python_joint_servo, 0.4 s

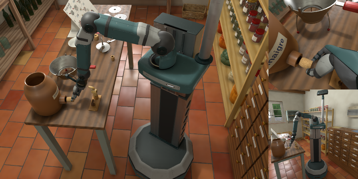R joints 63 67 101 -9 102, 332 -477 66, 71 -10 -70, -67 -42 -62, 16, tips 15 26 124, 15 68 125, 7 45 62. Torso joints 870. Base. Camera 829 414 1186, -52 -41 -75, -57 82 -5
arm.servo_j([1.107, 1.163, 1.756, -0.161, 1.775])
arm.gripper.move(0.016)
arm.move_thumb(0.015, 0.026, 0.124)
arm.move_index(0.015, 0.068, 0.125)
arm.move_middle(0.007, 0.045, 0.062)
torso.move(0.870)
base.move(0.000, 0.000, 0.000)

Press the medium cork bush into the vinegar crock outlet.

arm.servo_j([1.106, 1.173, 1.714, -0.130, 1.768])
arm.gripper.move(0.000)
arm.move_thumb(0.016, 0.038, 0.121)
arm.move_index(0.017, 0.055, 0.122)
base.move(0.000, 0.000, -0.001)
